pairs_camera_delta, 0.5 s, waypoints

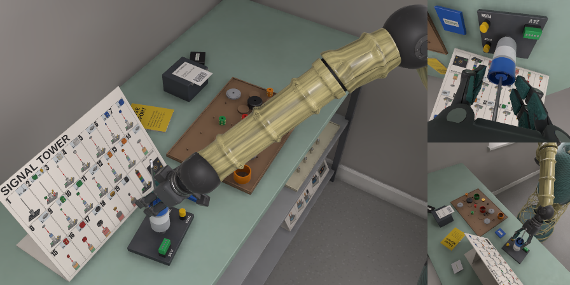R -144 133 1183, -51 31 80, -54 61 -58, 61. Base. Camera 1122, 0 -68 -74

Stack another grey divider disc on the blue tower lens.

position x=+29 y=+2 z=-24 rotation rx=+0.0 ry=+0.4 rz=-0.4 | base forward=+0 left=+0 turn_left=+0.0
